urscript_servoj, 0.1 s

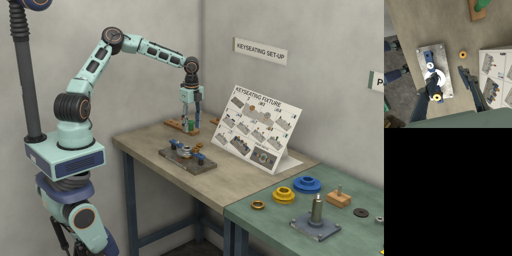R joints -34 56 -63 90 52 68 46, 571 -46 139, -1 -1 -100, 100 8 -1, 61. Torso joints 426. Base. Camera -692 -1642 988, 57 72 -39, 78 -62 -1
servoj([-0.5961, 0.9720, -1.0962, 1.5685, 0.9038, 1.1893, 0.8037])
rq_move(142)
set_torso([0.426])
set_base([0.000, 0.000, 0.0000])

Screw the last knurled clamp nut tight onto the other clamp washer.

servoj([-0.5205, 1.0262, -0.9800, 1.4410, 0.8866, 1.1548, 0.5064])
set_torso([0.425])
